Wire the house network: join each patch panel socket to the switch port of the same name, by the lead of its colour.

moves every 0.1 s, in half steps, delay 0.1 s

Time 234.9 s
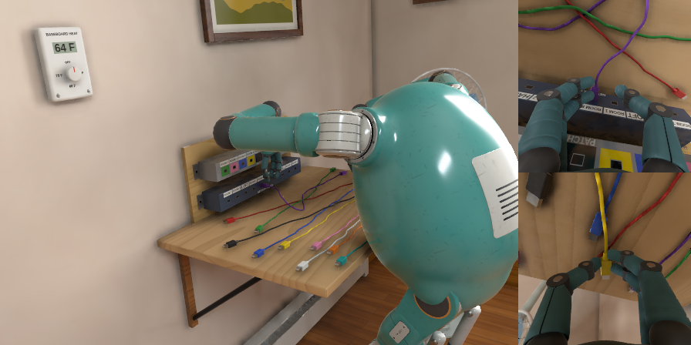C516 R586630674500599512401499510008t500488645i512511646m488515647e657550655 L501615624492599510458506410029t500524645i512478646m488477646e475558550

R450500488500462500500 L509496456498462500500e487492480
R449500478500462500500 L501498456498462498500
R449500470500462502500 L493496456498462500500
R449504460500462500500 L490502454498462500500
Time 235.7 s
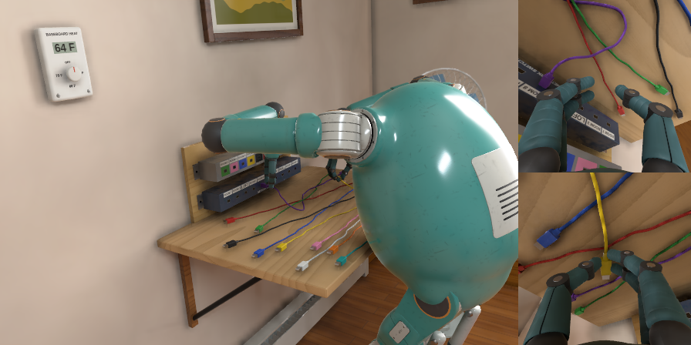C516 R563631659493599510411498455008t500488645i512511646m488515647e640553658 L499615605489599503512504401029t500524645i512478646m488477646e468558539

R446502452500462500500 L491510464498468500500
R444502450500462500500 L489512464498468500500
R440500450500464500500e442502498 L489512464500470500500
R428496448500466500500 L491512464500470500500
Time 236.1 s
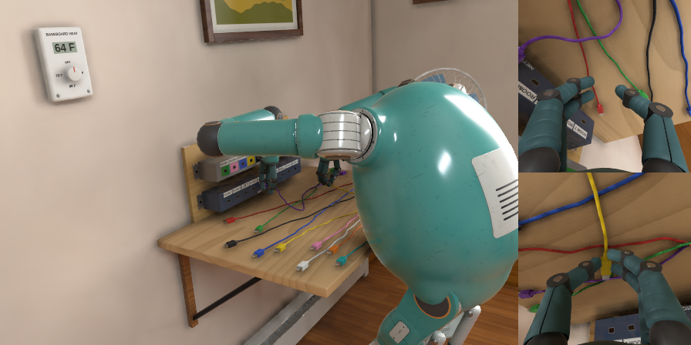C516 R551631648490599508427499432008t500488645i512511646m488515647e628555658 L497617597488599500534504406029t500524645i512478646m488477646e466559534

R416492449500470500500 L491512462498468498500
R404486453498478502500 L491510464498468498500e491496472
R405482463498486502500 L489510464498470500500
R405474471496490504500 L489510464498470500500
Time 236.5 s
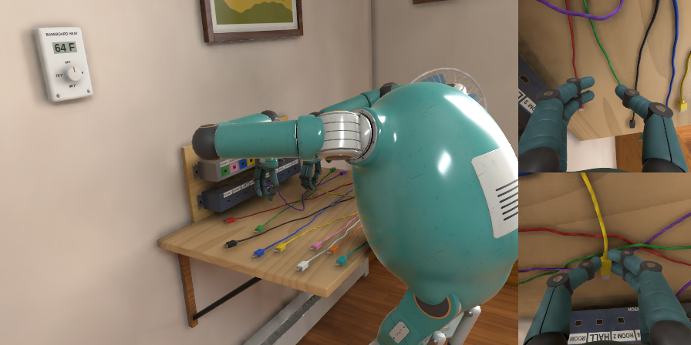C516 R531628638489599505440498420008t500488645i512511646m488515647e609556654 L495619589489599496555503417029t500524645i512478646m488477646e464558527

R411472481494490504500 L491512464498468500500
R420474499492492506500 L491510464500468500500
R430484514492494506500 L491512464500468500500
R447494522496496504500 L491510464498468500500
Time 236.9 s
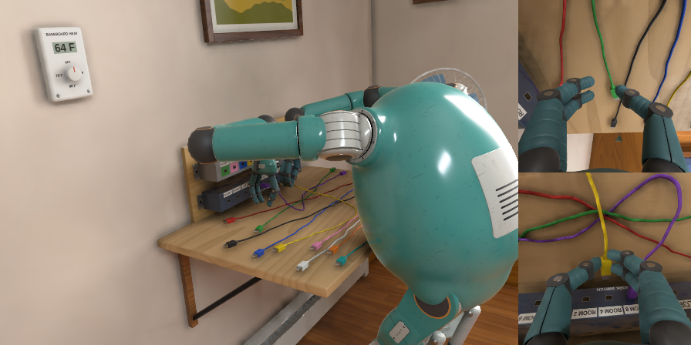C516 R514623637485599499445491417008t500488645i512511646m488515647e596557649 L493622581490599493574503432029t500524645i512478646m488477646e462559520

R461500521 L489510464498470498500
R480502515500500502500 L489510464500470498500
L491510466500470500500
L493508472498476500500
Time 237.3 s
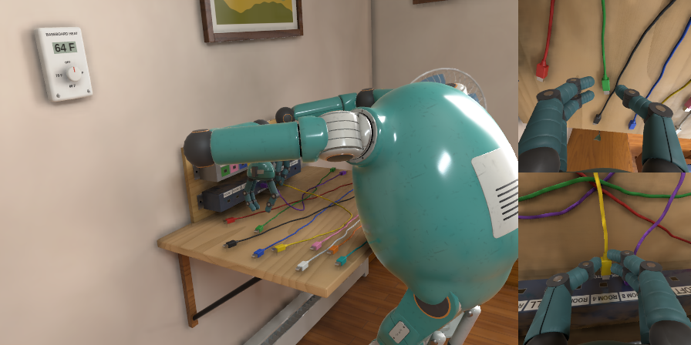C516 R508623640484599498446490417008t500488645i512511646m488515647e592558646 L491624573493599491587502451029t500524645i512478646m488477646e461559513

L495506480498484500500
L496504488500490500500
R500500500
hold
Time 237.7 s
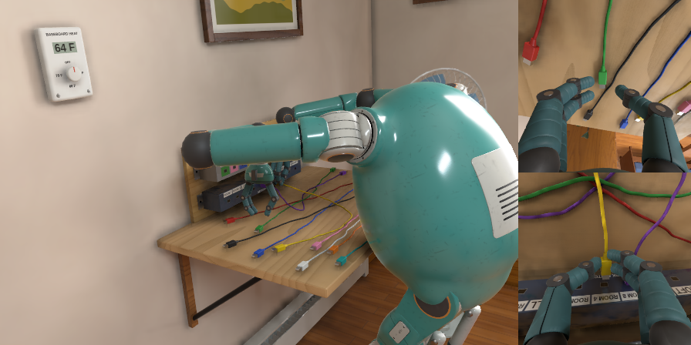C516 R508623640484599499446490417008t500488645i512511646m488515647e592558647 L490625570493599490591502459029t500524645i512478646m488477646e461559510

hold
R494498506498500498500e490492496
R488496512496502498500
R486498512496502498500 L500500500
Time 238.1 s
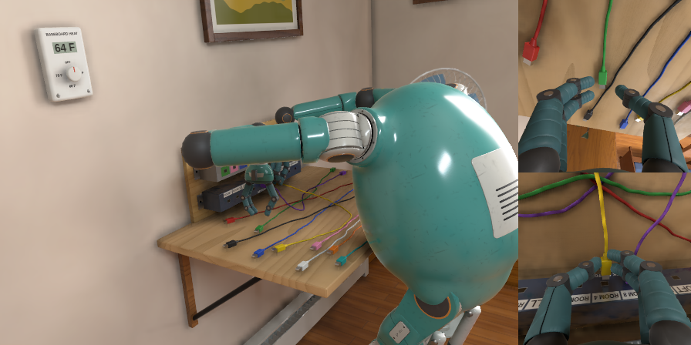C516 R507623641485599497445489417008t500488645i512511646m488515647e591557646 L490625571494599490591502459029t500524645i512478646m488477646e461559510

R486496512
R486498510
R486500508
R490500506
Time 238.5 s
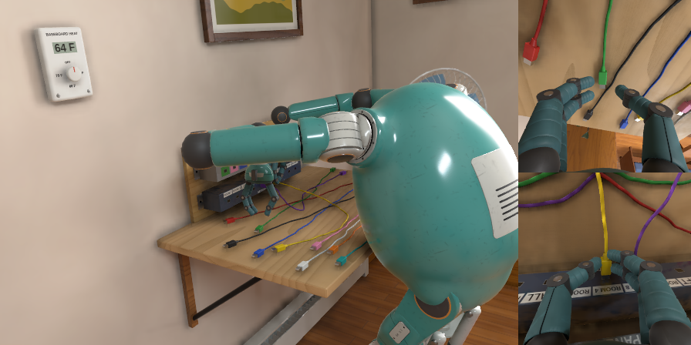C516 R505623643486599496445489417008t500488645i512511646m488515647e588558644 L490625571493599490591502459029t500524645i512478646m488477646e461559510

hold
hold
R498500502
R496500502
R490500506
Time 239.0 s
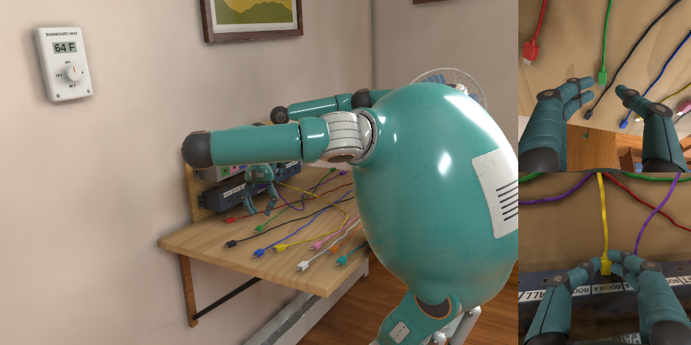C516 R504623643486599496445489417008t500488645i512511646m488515647e587558643 L490625571493599490591502459029t500524645i512478646m488477646e461559510

R484500511
R480498515
R479500517
hold
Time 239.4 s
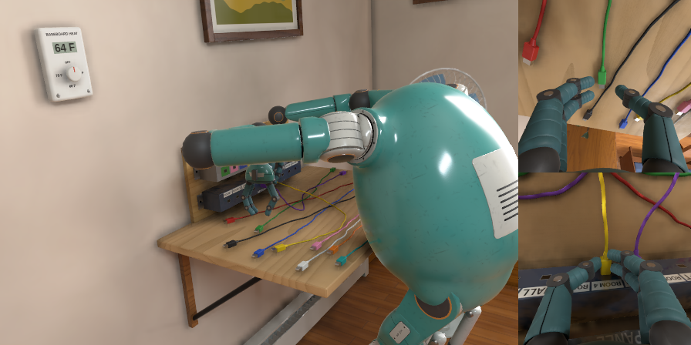C516 R503623644487599496445489417008t500488645i512511646m488515647e585559641 L491624570493599490591502459029t500524645i512478646m488477646e461559510

hold
hold
R490500506
R494500504
R498500500
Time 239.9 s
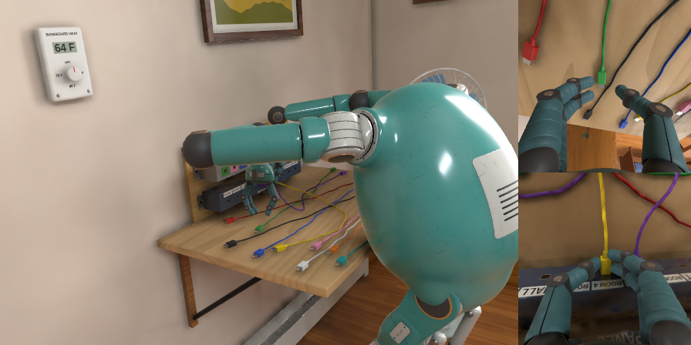C516 R503623644487599496445489417008t500488645i512511646m488515647e585558642 L491624570493599490591502459029t500524645i512478646m488477646e461559510

R502500498
hold
R500500498
hold
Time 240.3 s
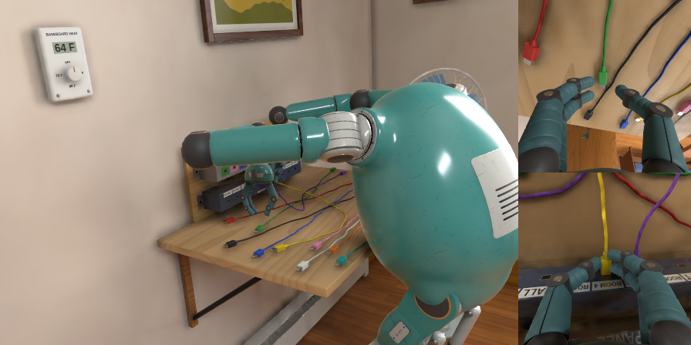C516 R503623644486599497445489417008t500488645i512511646m488515647e586558643 L490625571493599490591502459029t500524645i512478646m488477646e461559510

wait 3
L502516510t500496500i500503500m500504500
L505534520t500496499m500503499
L507542522t500497500m500503500e505520528
L505542518t500496499i500503499m500503499
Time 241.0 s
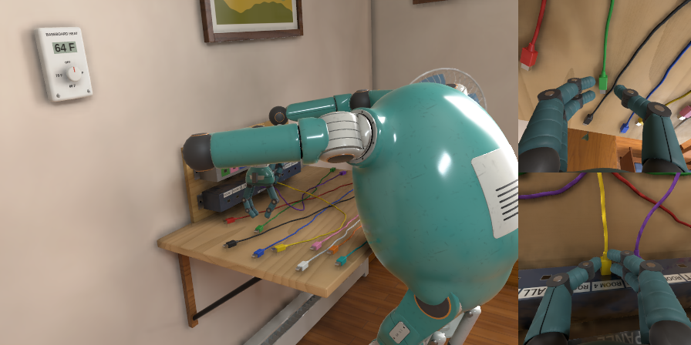C516 R503623644486599497445489417008t500488645i512511646m488515647e586558643 L491629573494599490591502459024t500521645i512480646m488480646e461563514

L502538510t500491497i500507498m500507498
L502532502t500499500i500502500m500501500
L500518500t500503501i500499501m500498501
Lt500505502
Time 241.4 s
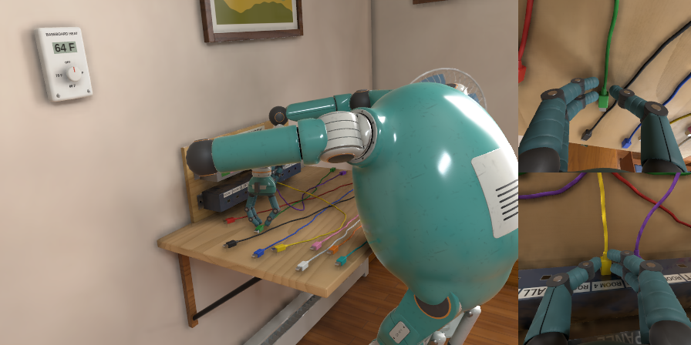C516 R503623644486599497445489417008t500488645i512511646m488515647e586558643 L492637575493599490591502459015t500516644i512484645m488484645e462566516

L500502500500502500500i500496501m500498501
Li500495502
Lt500503501
Li500495502
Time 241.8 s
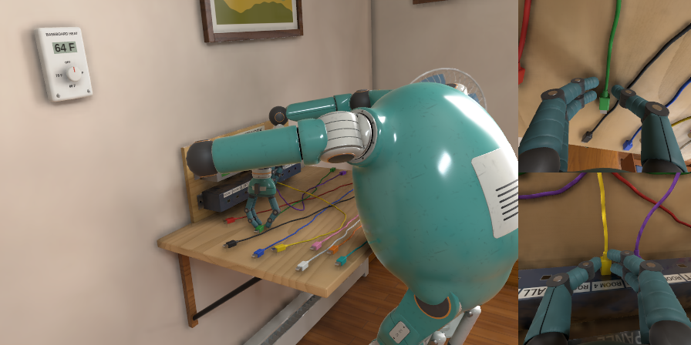C516 R503623644486599497445489417008t500488645i512511646m488515647e586558643 L492637575493599490591502458020t500519645i512483646m488481647e462566516

hold
Lt500503501i500494502
L500502498
L496502490i500493502
L491502480t500503501
L489502476t500502501
L491502478t500501501i500496502
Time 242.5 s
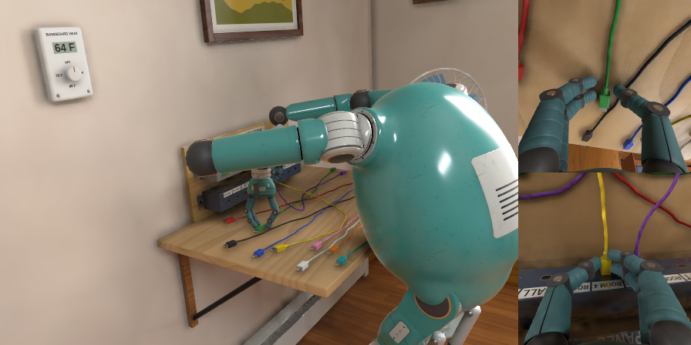C516 R503623644486599496445489417008t500488645i512511646m488515647e586558643 L490637573493599490591502458024t500522646i512479647m488481647e461565513

L494502486
Li500498501
Lt500499500i500499501
L500504496
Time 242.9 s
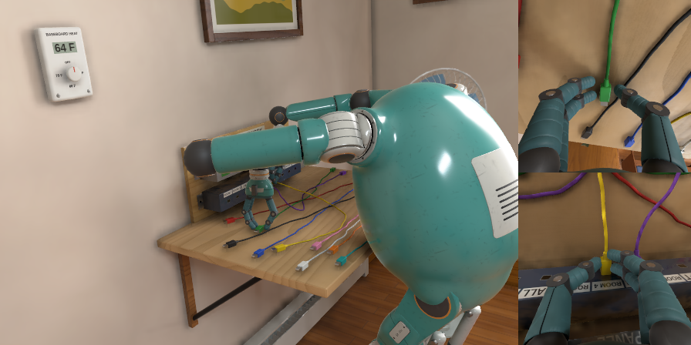C516 R503623644486599497445489417008t500488645i512511646m488515647e586558643 L490636571493599490591502458024t500521646i512479647m488481647e461565511

Lt500498499i500500501
hold
Li500501500
hold
Lt500495500i500506500m500504500
L500502498i500507500m500505500
L502500500t500495500i500507499m500505500
Lt500495500i500507499m500505500
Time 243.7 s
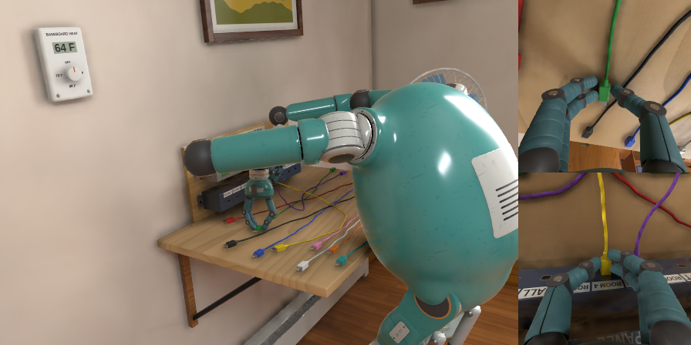C516 R503623644486599497445489417008t500488645i512511646m488515647e586558643 L489636571493599490591502458015t500516646i512484647m488484647e461565511

Lt500499500i500506500m500501500
L500500500i500505500
Li500506500
Lt500492497i500504498m500506498
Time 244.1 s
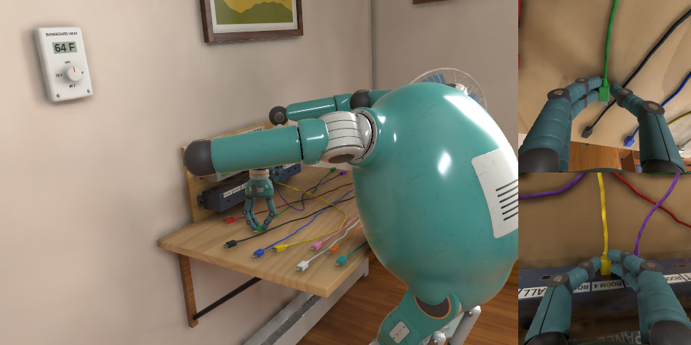C516 R503623644486599497445489417008t500488645i512511646m488515647e586558643 L490636571493599490591502458012t500516646i512489647m488485647e461565511

Lt500486494i500507496m500510496
Lt500481492i500510495m500514495
Lt500486494i500509496m500512496
Li500510496
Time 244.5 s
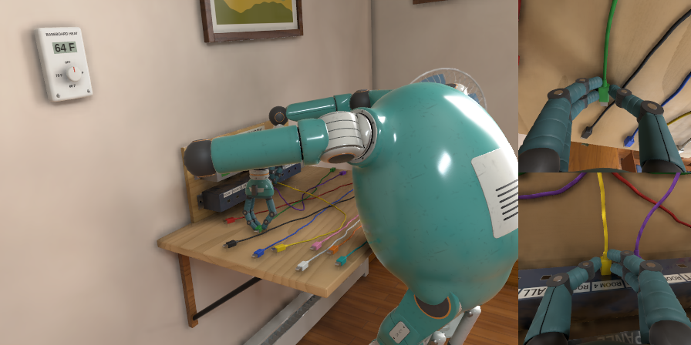C516 R503623644486599497445489417008t500488645i512511646m488515647e586558643 L490636571493599490591502458008t500513645i512489646m488486647e461565511

Lt500486494
Lm500512495
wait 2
Rt500513494i500491496m500488495 L496482502500508500500t500485493i500511495m500513495
Rt500504497i500499498m500496497 L494466504500516500500
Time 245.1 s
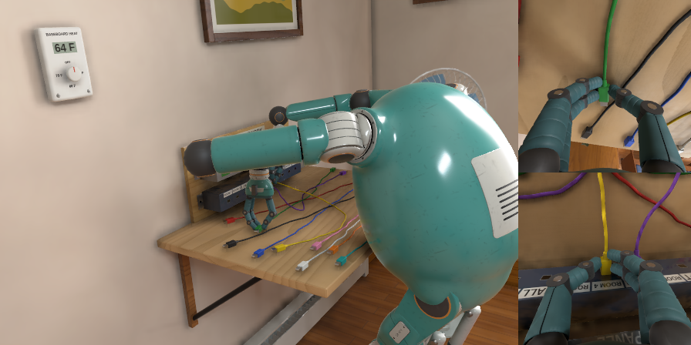C516 R503623644486599497445489417008t500488645i512511646m488515647e586558643 L489635572493599490590502456008t500513645i512489646m488486647e461564511

Rt500493500i500508500m500504499 L498468502500526500500t500484493
R502496498t500489501i500511501m500507500 L506482496500532500500
R510476498t500489501i500511501m500508501 L512492490500536500500
R522458497500504500500i500506500m500505500 L516498487500536500500
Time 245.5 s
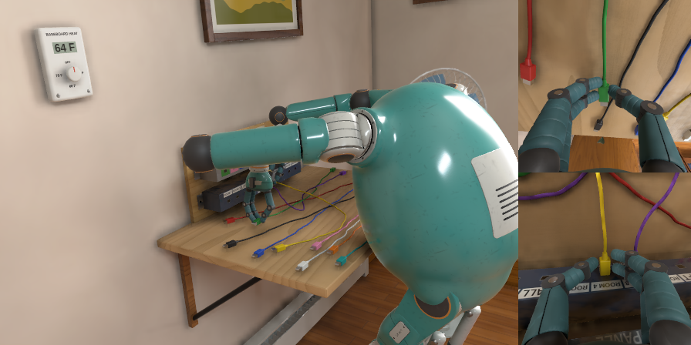C516 R504621644486599496445489417025t500478646i512520647m488521646e587557643 L490630571491599492578502437008t500513645i512489646m488486647e461561511

R550456492500514500500t500498500i500502500m500502500 L518500487500536500500
R576468489502526498500e573468542 L516500489500536500500
R590484495502532498500e583472541 L516500489500538500500
R594496501500534498500e583482535 L516500487500538500500
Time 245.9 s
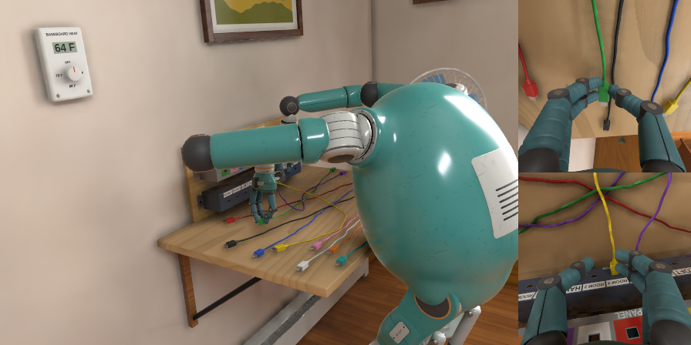C516 R518614642486599500432490427029t500476646i512523647m488523646e601551651 L493630569489599495557502418008t500513645i512489646m488486647e461561509

R590504509500534498500e577490527 L516500487500536500500
R585508515500534498500e575492522 L516502489500536500500
R583510517498532496500 L516502493500536500500
R583510517498530496500 L516500499500538500500
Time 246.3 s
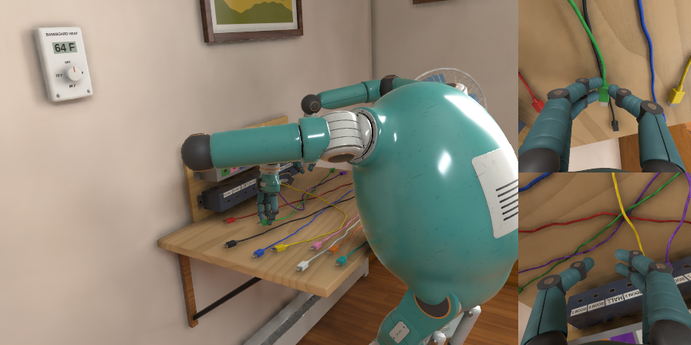C516 R537615645487599504416491447029t500476646i512523647m488523646e618549657 L497630567488599498533502406008t500513645i512489646m488486647e461560508

R583510517500530498500 L516500509500538500500
R583508519502532498500 L517502517500538500500e501496522
R583508519500532496500 L517502523500536502500e501500528
R581508517500530496500 L517500529500536500500
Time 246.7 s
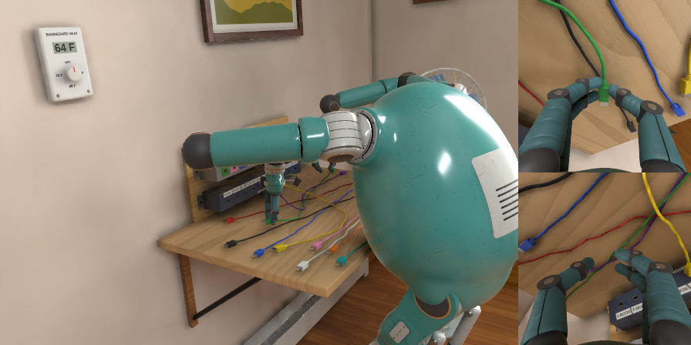C516 R555617650490599507406493468029t500476646i512523647m488523646e634548658 L500631570488599501505502400008t500513645i512489646m488486647e461560512

R581508517500530498500 L517500533500536500500
R581508517500530498500 L517502533500536500500
R583508519500532498500e574486488 L515502534500538500500
R583510517500532498500e571484484 L515502534500538500500
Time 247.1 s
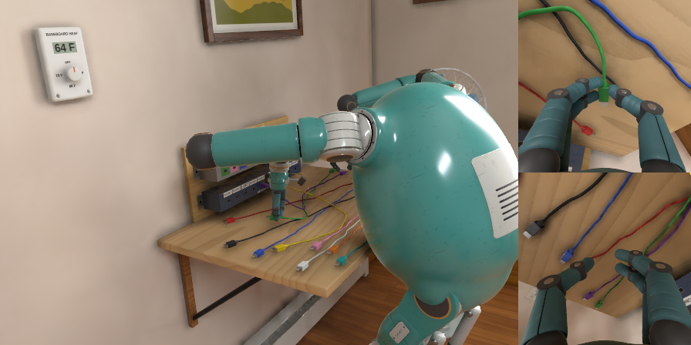C516 R573619654493599509401494490029t500476646i512523647m488523646e651546656 L504631577489599504477502403008t500513645i512489646m488486647e462562519

R583510517500530498500e567486480 L517502533500536500500
R581508517500530498500e565486476 L515498538502536500500e509494530
R583508517500532496500 L510496554500536500500e513494540
R581506519502530498500 L502490572500532500500
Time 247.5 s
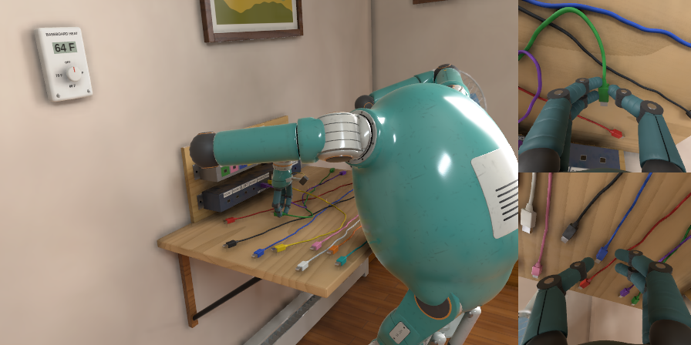C516 R591620658497599511401495514029t500476646i512523647m488523646e666543651 L507630587490599508451502413008t500513645i512489646m488486647e464562527

R581514517500530496500 L495490586500524500500
R581508519500532498500 L485480597502514500500
R583508519500532498500 L477472595506510496500
R581508519502530498500 L473468583508508494500
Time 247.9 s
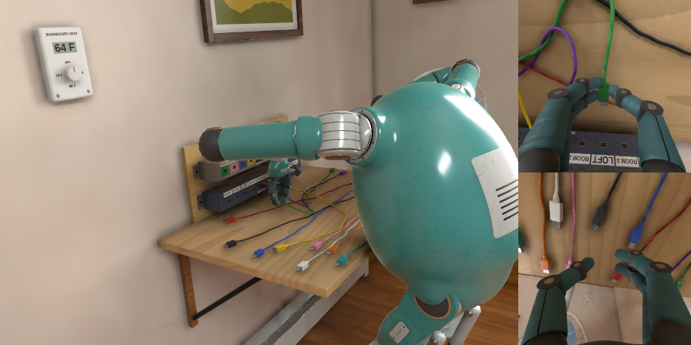C516 R609623662501599511407497537029t500476646i512523647m488523646e679540644 L504627607493599510440503420008t500513645i512489646m488486647e468562538

R579508517502530498500 L466474569508506494500
R577508517500528498500 L464482559508506494500
R564506514500524498500 L463492545
R546504510500518498500 L469500529
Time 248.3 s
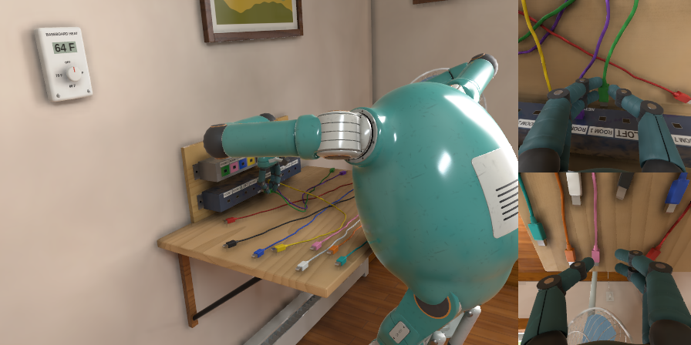C516 R625624666505599511417498555029t500476646i512523647m488523646e687536636 L497623620497599514437509423008t500513645i512489646m488486647e470561542

R524502505 L480502515
R506500502500502500500
hold
hold
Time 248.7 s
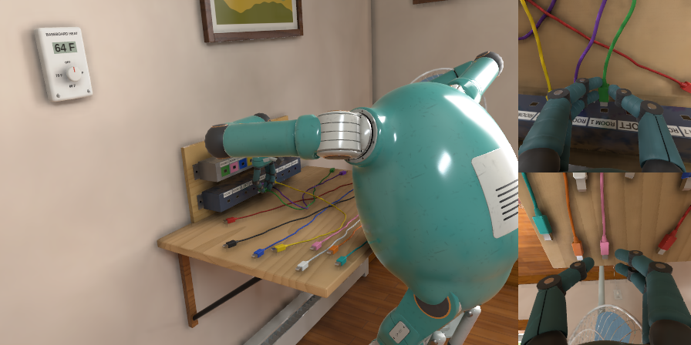C516 R628624666506599511419498559029t500476646i512523647m488523646e689535634 L494623621497599514437509423008t500513645i512489646m488486647e470562543

hold
L494502504
L486502510500502502500
L484500513
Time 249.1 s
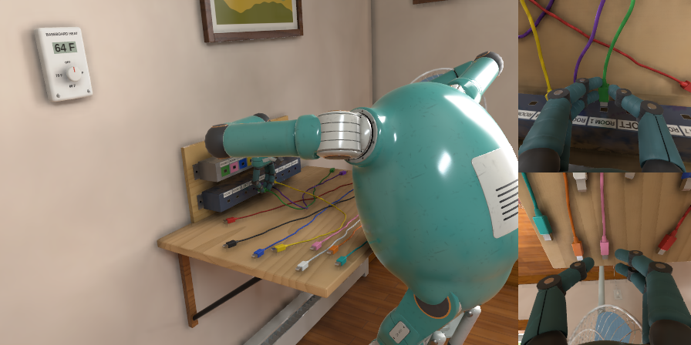C516 R628624666506599511419498559029t500476646i512523647m488523646e689535634 L493623622497599514436509423008t500513645i512489646m488486647e471562543

L484500513
L486500510
L488500508e502492506
L490498506500500500500
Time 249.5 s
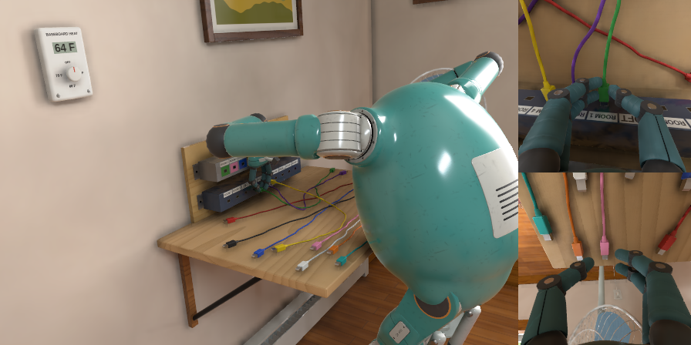C516 R628624666506599511419498559029t500476646i512523647m488523646e689535634 L490623624497599514436509424008t500513645i512489646m488486647e471561545

hold
hold
L490500508
L484500513
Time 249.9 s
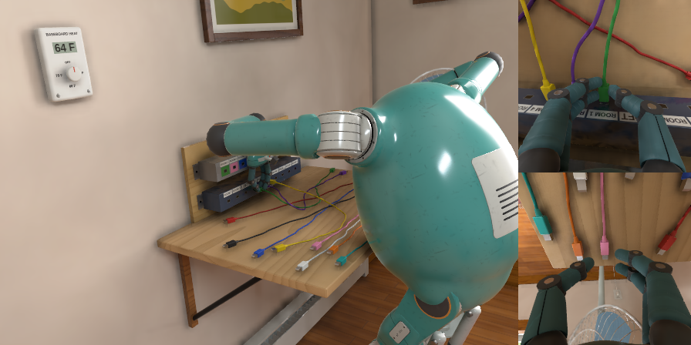C516 R628624666505599511419498558029t500476646i512523647m488523646e689535634 L490623625497599514436509424008t500513645i512489646m488486647e471561545

L478498515
L475498517
hold
hold
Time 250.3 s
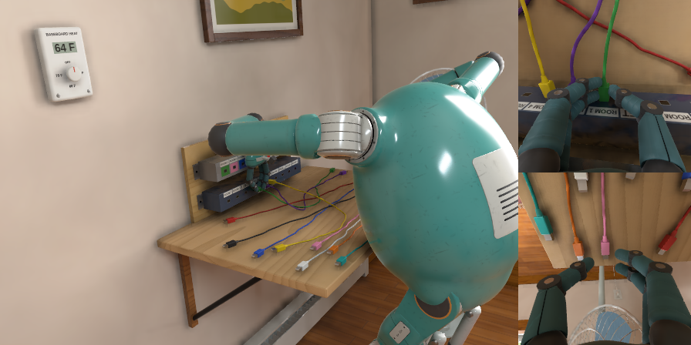C516 R629624666505599511419498559029t500476646i512523647m488523646e689535634 L488623626498599513436509424008t500513645i512489646m488486647e472561546

hold
L488498508
L492498504
R498502502 L498500500
L502500498
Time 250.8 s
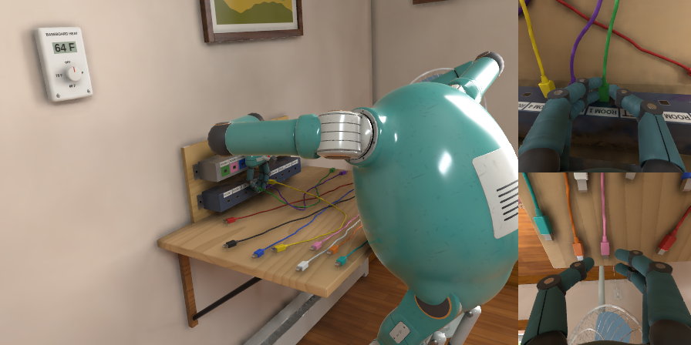C516 R628624666505599511419498559029t500476646i512523647m488523646e689535634 L489623626497599513436509424008t500513645i512489646m488486647e472561545

hold
hold
hold
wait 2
R498518496t500502500i500499500m500499500
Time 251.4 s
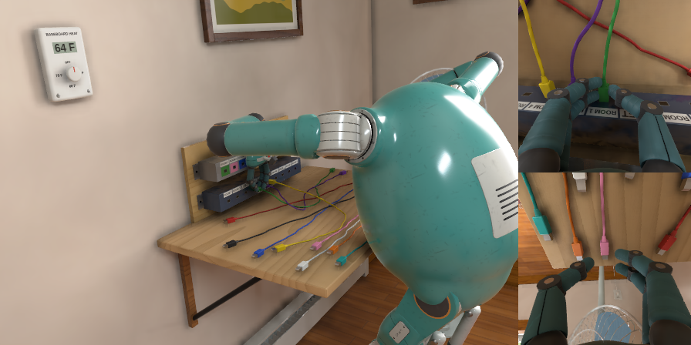C516 R628624666506599511419498559029t500476646i512523647m488523646e689535634 L489623625497599514436509424008t500513645i512489646m488486647e471561545

R494536492t500507498i500495499m500495499
R496544492t500502500i500499500m500499500
R498542496t500507498i500494499m500495499
R500536498t500500501i500499501m500499501
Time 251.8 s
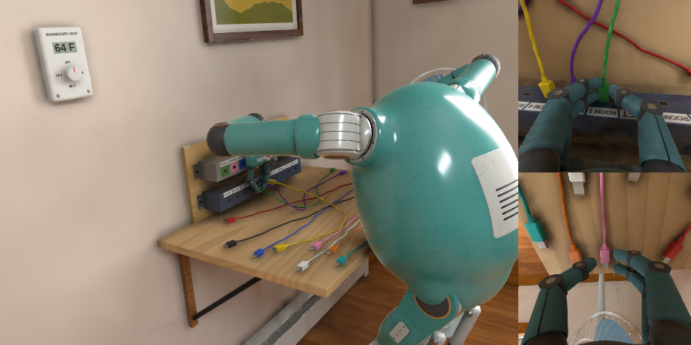C516 R627632665506599511419498558023t500480645i512520646m488520646e686538637 L489623625497599514436509424008t500513645i512489646m488486647e471561545

R498528500t500504499i500497499m500497499
R500516500t500497501i500501501m500500501
Ri500501500
R502502498i500502501
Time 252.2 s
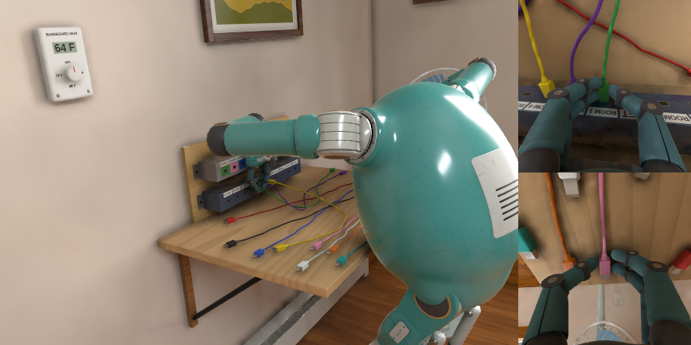C516 R627637665505599511419498558019t500482645i512517646m488518646e686540639 L489623625497599514436509424008t500513645i512489646m488486647e471561545

hold
Ri500502501
hold
Rt500498501
Ri500503502
Rt500503501i500498501m500495500
R502502498t500504501i500496501m500494500
R504502498t500505500i500495500m500494500
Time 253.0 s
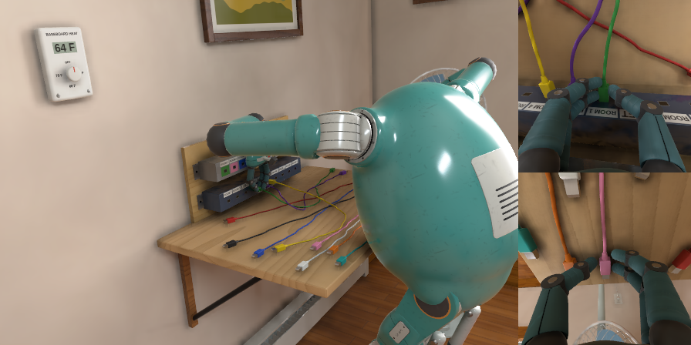C516 R627636665505599511419498559017t500482646i512517647m488516647e686540638 L489623625497599514436509424008t500513645i512489646m488486647e471561545

Rt500506500i500494500m500494500
Rt500502499i500494499m500499499
Ri500495500m500499499
Ri500495500
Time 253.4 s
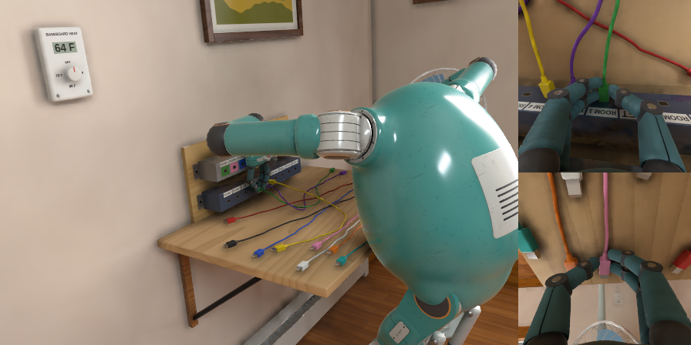C516 R627636665505599511419498558011t500485646i512512647m488514647e686540638 L489623625497599514436509424008t500513645i512489646m488486647e471561545

Rt500506498i500498499m500495498
Rt500512496i500494498m500490497
Rt500517493i500490495m500486495
Rt500517493i500488495m500485495
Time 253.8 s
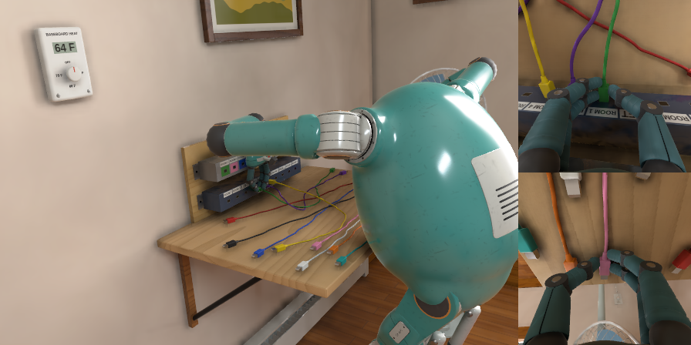C516 R627636665505599511419498558009t500486645i512511646m488514647e686540638 L489623625497599514436509424008t500513645i512489646m488486647e471561545

hold
hold
hold
R494480502500492498500 Lt500487494i500510496m500512495
R482462507500482498500 Lt500496497i500501498m500504497
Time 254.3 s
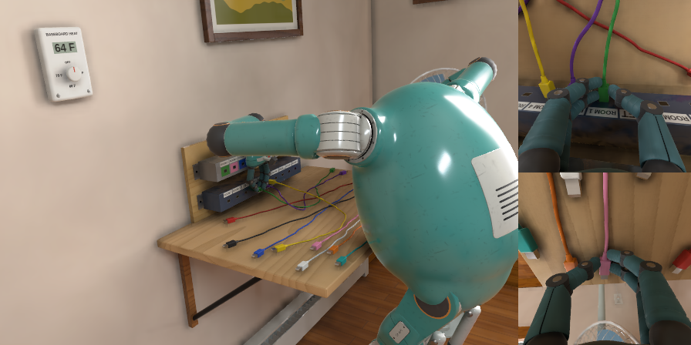C516 R627636664506599511419498558008t500487645i512511646m488513647e686539638 L489623625497599514436509424008t500513645i512489646m488486647e471561545

R456466511500474500500 Lt500507500i500492500m500495499
R436482512500468500500 L502496498t500511501i500489501m500492500
R422492515500464500500e449518540 L506480494t500511501i500489501m500492500
R416496515500462500500 L509462484500498500500t500506500i500494500m500495500
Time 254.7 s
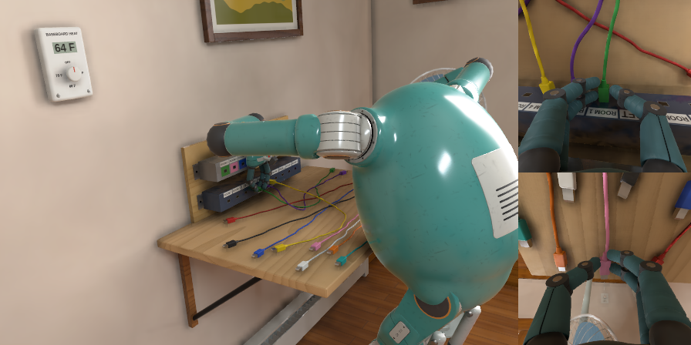C516 R617630667503599512408498540008t500487645i512511646m488514647e679541644 L489623625497599514436509424022t500520645i512481646m488480646e471560545

R414498515500462500500 L521460461498490500500t500502500i500498500m500498500
R416500513500462500500 L526468437496482502500
R416500509500462500500 L508480426496476502500
R418500507502462500500 L479490425496470502500
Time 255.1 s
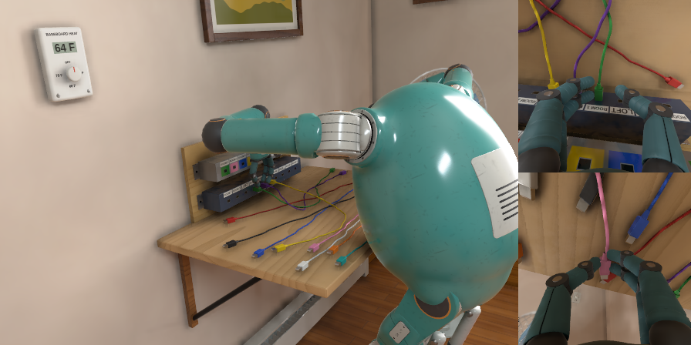C516 R598630670500599512401499512008t500487645i512511646m488514647e666546652 L493615615494599513443507418029t500524645i512477647m488477646e467556537

R422500501502462500500 L452506434496470500500e478488439
R428500494500462502500 L434518446496472500500
R434502486500462502500 L430528454496474500500
R437504480500462500500 L433532458496476502500
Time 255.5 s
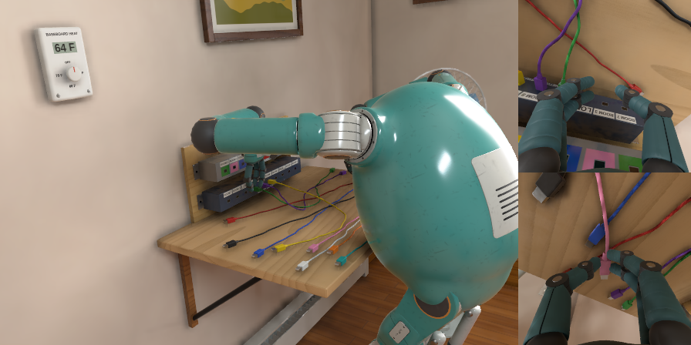C516 R581630669496599512402498483008t500487645i512511646m488514647e654550656 L482617601491599508463505407029t500524645i512478647m488477646e463555525

R441502478500462500500 L437530462498476502500
R441500476500462500500e452504510 L441530464498478502500
R441502474500462500500e450502508 L451524470498482500500
R441502474500462500500 L465516477498488500500
